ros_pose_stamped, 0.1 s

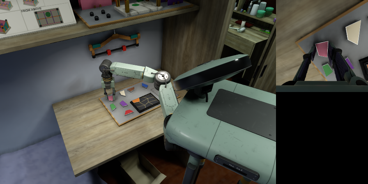R 796 -180 37, 0 0 -100, -81 -59 0, 36. Base. Camera 41 593 943, 43 -64 -63, -84 -54 -2
pose: {position: {x: 0.7955, y: -0.1797, z: 0.0374}, orientation: {x: -0.891, y: 0.455, z: 0.002, w: 0.000}}
gripper: {position: 0.0365}
base: {forward: 0.0000, left: 0.0000, turn_left: 0.000}

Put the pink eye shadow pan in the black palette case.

pose: {position: {x: 0.7955, y: -0.1797, z: 0.0484}, orientation: {x: -0.890, y: 0.455, z: 0.001, w: 0.000}}
gripper: {position: 0.0301}
base: {forward: -0.0003, left: -0.0002, turn_left: 0.000}
